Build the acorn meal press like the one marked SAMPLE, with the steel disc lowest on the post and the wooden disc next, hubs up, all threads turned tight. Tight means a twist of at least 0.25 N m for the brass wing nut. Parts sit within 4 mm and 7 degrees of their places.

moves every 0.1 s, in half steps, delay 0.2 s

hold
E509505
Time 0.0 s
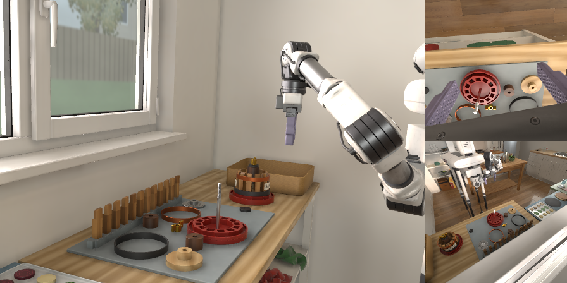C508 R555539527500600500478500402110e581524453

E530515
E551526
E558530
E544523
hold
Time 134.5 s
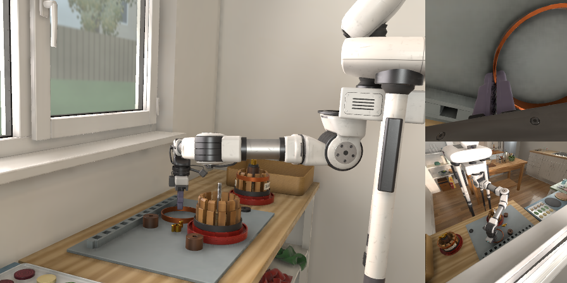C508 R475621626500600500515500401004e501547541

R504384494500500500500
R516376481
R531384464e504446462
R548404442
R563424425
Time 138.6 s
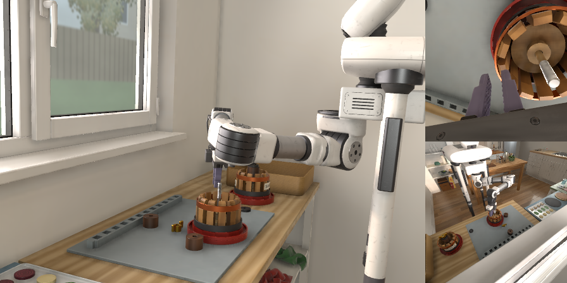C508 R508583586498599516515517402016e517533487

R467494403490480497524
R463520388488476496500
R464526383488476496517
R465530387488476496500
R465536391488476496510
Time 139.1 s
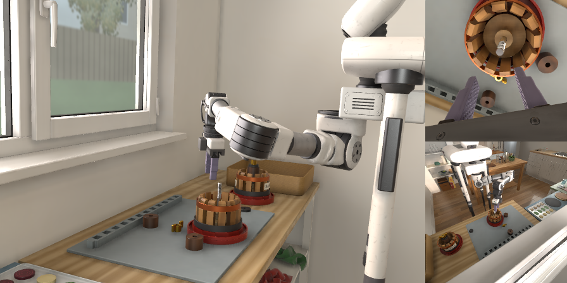C508 R501577565498600509530509405058e529531473

R470556409490480497500
R479578431493484499500
R489596461
R494598485497498499500
R499582498
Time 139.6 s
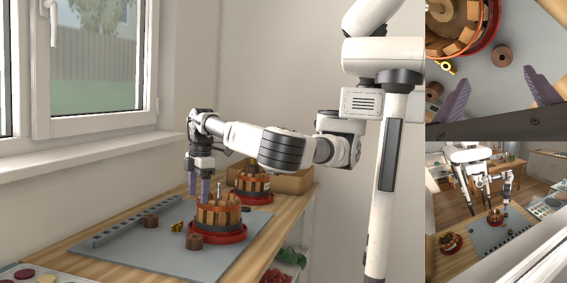C508 R493592541500600501547501412075e540538463

R500556500
R500528500e503522497
hold
R500500500
hold
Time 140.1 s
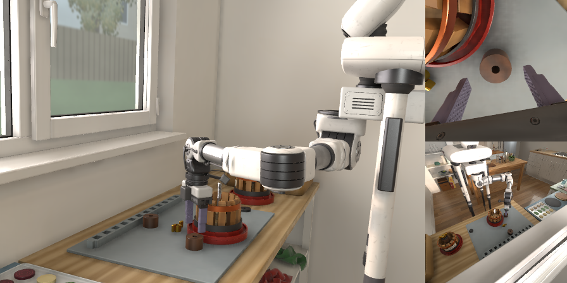C508 R493608540500600500547500412075e540545463

R501504502
R501524502
R500546500500500500486
R500552500
R500544500
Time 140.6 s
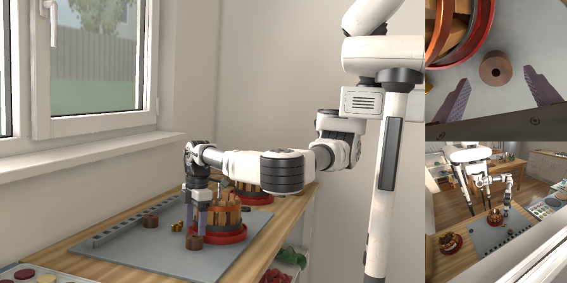C508 R493613540500600500547500412075e539548463

R500524500
R500508500
hold
R500500500500500500460
R500500500500500500460
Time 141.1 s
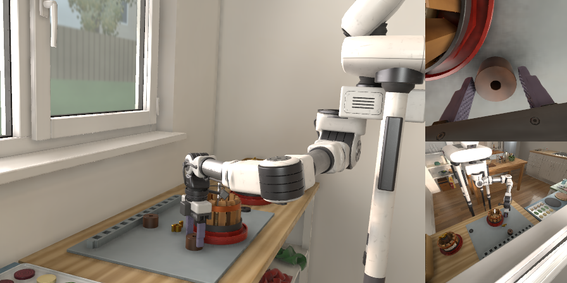C508 R493619540500600500547500412061e539550464

R500500500500500500490
R500500500500500500490
R500500500500500500490
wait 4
R500478500
R501452502
R501422504
R503402507
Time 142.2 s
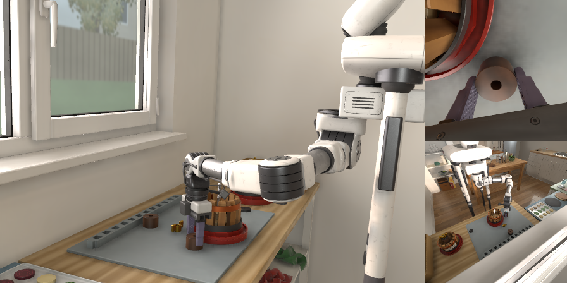C508 R493616540500600500547500412051e539548463

R509394518e490454508
R519396531
R529404551
R534414564
R537426571
